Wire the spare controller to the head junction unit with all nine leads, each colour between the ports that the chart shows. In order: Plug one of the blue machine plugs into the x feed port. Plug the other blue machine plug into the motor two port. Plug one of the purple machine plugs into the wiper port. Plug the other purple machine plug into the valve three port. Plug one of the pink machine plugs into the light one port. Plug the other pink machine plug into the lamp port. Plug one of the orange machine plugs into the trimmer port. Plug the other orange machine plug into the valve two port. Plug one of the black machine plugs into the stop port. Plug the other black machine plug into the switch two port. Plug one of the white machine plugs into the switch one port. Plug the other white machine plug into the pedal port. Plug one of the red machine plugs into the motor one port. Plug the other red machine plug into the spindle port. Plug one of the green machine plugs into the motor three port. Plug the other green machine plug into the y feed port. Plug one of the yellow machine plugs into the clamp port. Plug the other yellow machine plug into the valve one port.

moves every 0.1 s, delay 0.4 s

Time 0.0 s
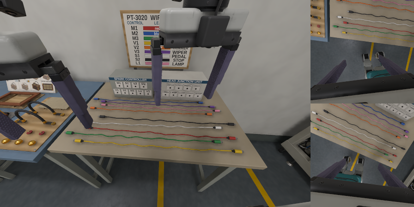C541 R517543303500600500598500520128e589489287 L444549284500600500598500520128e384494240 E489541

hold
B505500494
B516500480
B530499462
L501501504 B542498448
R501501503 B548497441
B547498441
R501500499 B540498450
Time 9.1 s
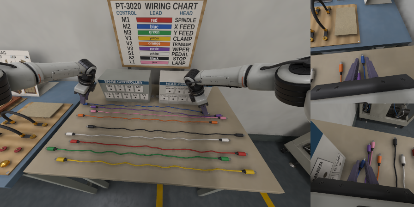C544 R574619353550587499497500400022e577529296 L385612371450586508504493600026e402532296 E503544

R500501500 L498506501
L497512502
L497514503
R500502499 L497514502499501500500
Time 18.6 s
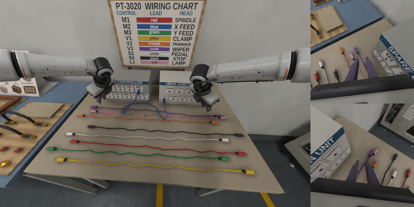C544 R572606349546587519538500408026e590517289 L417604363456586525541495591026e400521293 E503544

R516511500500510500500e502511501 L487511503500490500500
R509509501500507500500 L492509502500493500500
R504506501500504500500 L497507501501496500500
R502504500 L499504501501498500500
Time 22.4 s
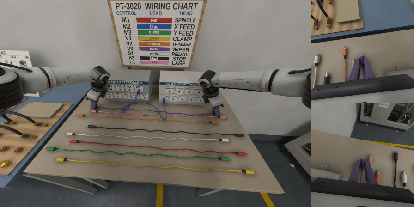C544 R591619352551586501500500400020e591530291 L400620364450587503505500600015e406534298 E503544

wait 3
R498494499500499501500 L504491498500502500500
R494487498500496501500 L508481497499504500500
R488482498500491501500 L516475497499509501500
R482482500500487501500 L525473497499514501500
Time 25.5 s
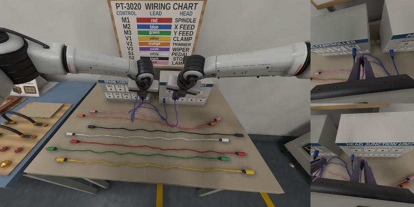C544 R525594359496586551598513486014e591515289 L480601365487586550599513502015e424520301 E503544

hold
L500501499
R500500500
L500500500
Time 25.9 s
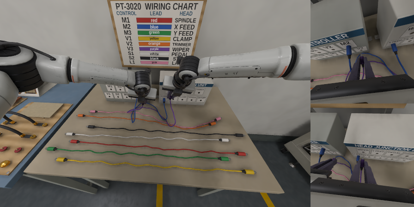C544 R520596362491586551599514494014e588518290 L480610366491586550599513494015e423525302 E503544

R500500501 L500500501
R500499505 L501500505
R500499509 L501500509
R500499510 L501500510500499501500
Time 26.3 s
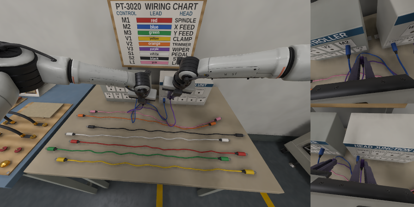C544 R520596363491586551599514494014e588518291 L480611366491586550599514494015e423525302 E503544

R500500509501500500500 L500500509
R500500507 L500500507501500500500
R500500505 L501500506
R500499504
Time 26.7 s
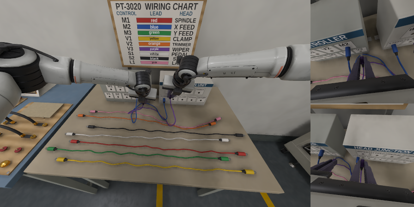C544 R520596365491586551599514494014e587518291 L481611368491586550599514494015e424526303 E503544

L500500503
L500500502
hold
hold
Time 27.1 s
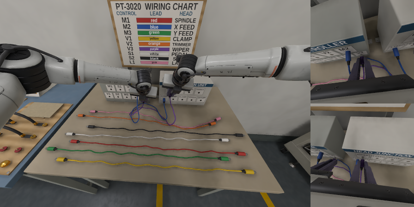C544 R520596367491586551599513494014e586519292 L481611371491586550599514494015e426526303 E503544

R501498500
R500497497
hold
R500500501 L500500502
R501500507 L500500505
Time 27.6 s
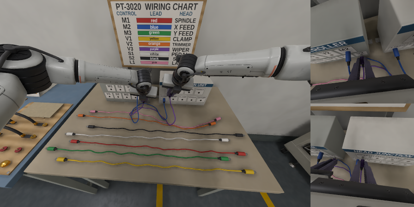C544 R520596367491586551599514494014e585519292 L481611371491586550599514494015e426526303 E503544

R501501512 L500500509
R501500515 L500500513
R501501517 L500500516
R502501516 L500500516
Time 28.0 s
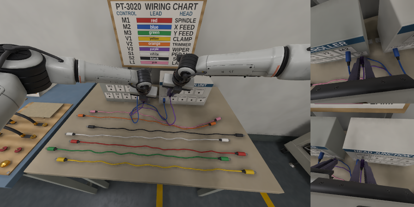C544 R520595367491585551599514494014e586519291 L481611371491586550599514494015e426526303 E503544

hold
R501500505 L500500505
R501500499 L500500499
R500500497 L499500498
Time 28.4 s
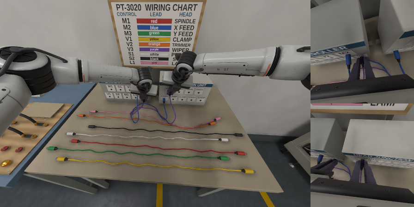C544 R520595371491586550599513494014e584520294 L481611374490587549599514494015e427528304 E503544

hold
hold
R500499499
hold
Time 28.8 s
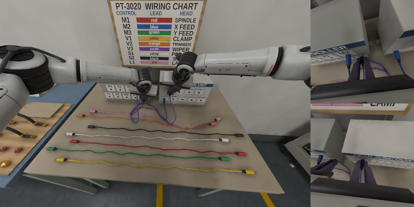C544 R520595370491585551599514494014e585520292 L481611373491586550599514494015e427527303 E503544

hold
L500500498
R500500499500500500510 L500500498500500500510
R500500499500500500508 L500500498499500500508
hold
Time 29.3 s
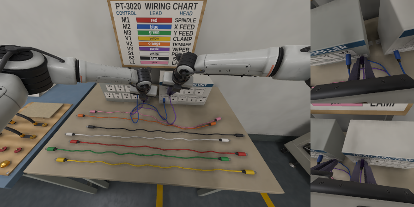C544 R520595370491585551599514494014e585520292 L481611373491586551599514494015e426527303 E503544

hold
R500499499 L500499499
R500495496 L499493495
R500490491 L499486489
R499482487500502500500 L500477485501496500500
R498478485499504499500 L501471484501491500500
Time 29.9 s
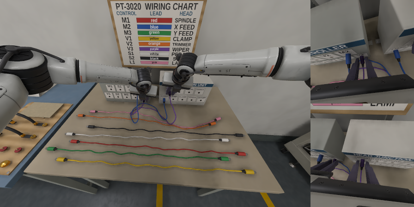C544 R520595370491585551599514494022e585520292 L481611373491586550599514494023e426527303 E503544

R506483486499507499500 L501467484501487499500
R518492487499511499500 L501466484500484499500
R527500488499513499500 L491470486500482499500
R529506489498513499500 L479477487501482499500
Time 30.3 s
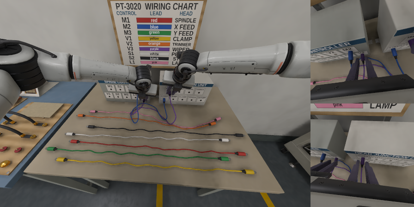C544 R520591366492585552599514493022e586517291 L481605369490586550599514496023e424523302 E503544

R529509489498513498500 L468489490501482499500
R529510489499513498504 L464499493501482499504
R529510490499513499500 L462506496501482499500
R529511490498513499500 L461508497501482499500
